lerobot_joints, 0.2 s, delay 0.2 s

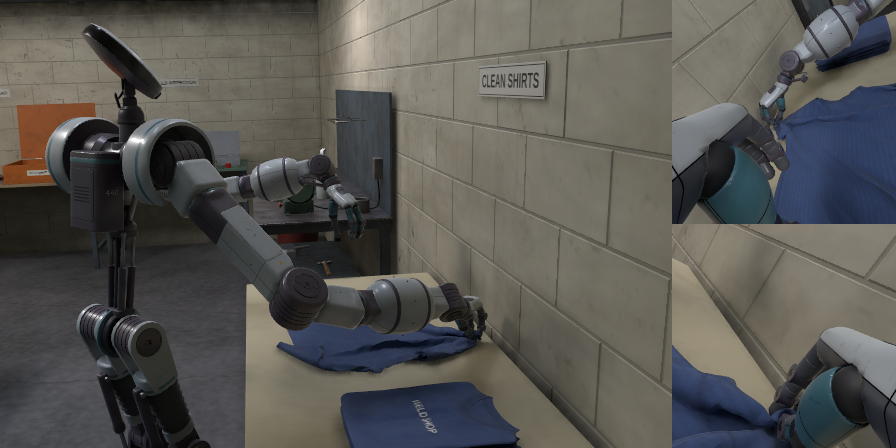R joints 5 51 8 69 93 -29 -49, 617 -750 34, 40 0 -92, 92 0 40, 0, tips 18 50 151, 31 64 154, 4 68 155. L joints 73 5 -65 75 87 -71 -40, 643 -266 274, -2 -8 -100, 17 98 -9, 62, tips 22 -16 153, 30 -99 155, 6 -99 154. Torso joints 568. Base. Camera -1045 -1544 774, 77 60 -22, 61 -79 -3
{"right_j1.pos": 5.1, "right_j2.pos": 50.7, "right_j3.pos": 8.5, "right_j4.pos": 68.9, "right_j5.pos": 93.0, "right_j6.pos": -29.1, "right_j7.pos": -48.8, "right_grip.pos": 0, "right_thumb_x.pos": 18.0, "right_thumb_y.pos": 50.3, "right_thumb_z.pos": 151.5, "right_index_x.pos": 31.4, "right_index_y.pos": 64.2, "right_index_z.pos": 154.3, "right_middle_x.pos": 4.3, "right_middle_y.pos": 68.1, "right_middle_z.pos": 154.6, "left_j1.pos": 72.8, "left_j2.pos": 5.4, "left_j3.pos": -64.7, "left_j4.pos": 75.0, "left_j5.pos": 87.0, "left_j6.pos": -71.2, "left_j7.pos": -40.3, "left_grip.pos": 52, "left_thumb_x.pos": 21.6, "left_thumb_y.pos": -16.3, "left_thumb_z.pos": 153.5, "left_index_x.pos": 30.0, "left_index_y.pos": -98.7, "left_index_z.pos": 154.8, "left_middle_x.pos": 5.9, "left_middle_y.pos": -99.0, "left_middle_z.pos": 154.4, "t1.pos": 567.8, "forward.pos": 0.0, "left.pos": 0.0, "turn_left.pos": 0.0}

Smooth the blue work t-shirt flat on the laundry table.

{"right_j1.pos": 5.1, "right_j2.pos": 50.7, "right_j3.pos": 8.5, "right_j4.pos": 68.9, "right_j5.pos": 93.0, "right_j6.pos": -29.1, "right_j7.pos": -48.8, "right_grip.pos": 28, "right_thumb_x.pos": 21.6, "right_thumb_y.pos": 31.7, "right_thumb_z.pos": 153.4, "right_index_x.pos": 29.5, "right_index_y.pos": 84.3, "right_index_z.pos": 154.4, "right_middle_x.pos": 5.7, "right_middle_y.pos": 84.0, "right_middle_z.pos": 154.2, "left_j1.pos": 72.8, "left_j2.pos": 5.4, "left_j3.pos": -64.7, "left_j4.pos": 75.0, "left_j5.pos": 87.0, "left_j6.pos": -71.2, "left_j7.pos": -40.3, "left_grip.pos": 52, "left_thumb_x.pos": 21.7, "left_thumb_y.pos": -16.8, "left_thumb_z.pos": 153.2, "left_index_x.pos": 30.0, "left_index_y.pos": -98.7, "left_index_z.pos": 154.6, "left_middle_x.pos": 5.9, "left_middle_y.pos": -98.9, "left_middle_z.pos": 154.2, "t1.pos": 567.7, "forward.pos": -0.2, "left.pos": 0.0, "turn_left.pos": 0.0}
